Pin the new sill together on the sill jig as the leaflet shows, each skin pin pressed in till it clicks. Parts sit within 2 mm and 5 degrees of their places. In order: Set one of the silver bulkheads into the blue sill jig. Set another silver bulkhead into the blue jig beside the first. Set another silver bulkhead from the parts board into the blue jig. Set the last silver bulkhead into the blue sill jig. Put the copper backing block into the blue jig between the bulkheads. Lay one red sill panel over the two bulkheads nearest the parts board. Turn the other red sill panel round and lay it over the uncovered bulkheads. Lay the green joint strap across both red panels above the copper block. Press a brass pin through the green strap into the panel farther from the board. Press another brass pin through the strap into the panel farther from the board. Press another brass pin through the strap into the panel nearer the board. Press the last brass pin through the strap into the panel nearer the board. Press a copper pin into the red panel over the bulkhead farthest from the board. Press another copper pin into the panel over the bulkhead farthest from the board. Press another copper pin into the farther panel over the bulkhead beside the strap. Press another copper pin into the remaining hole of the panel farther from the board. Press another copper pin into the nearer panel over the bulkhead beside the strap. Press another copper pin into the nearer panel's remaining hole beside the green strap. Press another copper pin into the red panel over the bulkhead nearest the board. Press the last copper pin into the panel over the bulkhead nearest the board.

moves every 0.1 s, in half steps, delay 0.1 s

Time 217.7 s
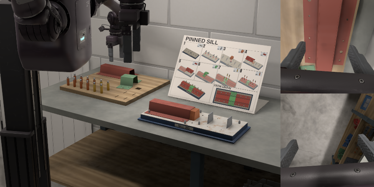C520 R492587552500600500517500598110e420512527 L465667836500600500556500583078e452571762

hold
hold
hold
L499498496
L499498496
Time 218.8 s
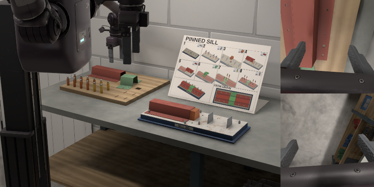C520 R492589552500600500517500598110e420516527 L465670835500600500556500583078e451574762

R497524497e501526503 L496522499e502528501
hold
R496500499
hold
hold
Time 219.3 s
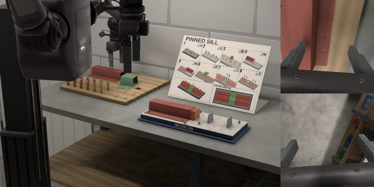C520 R492593552500600500518500598110e420520527 L465674835500600500556500583078e451577762

L485482487
L470470475500502500500
L452478465
L445496461500502500500
L461512470
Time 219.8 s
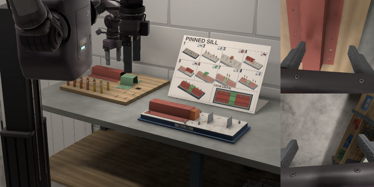C520 R492594552500600500517500598110e420520527 L458670830500600500557500582078e436571761

L482520484498502499500
L496516492
hold
hold
hold
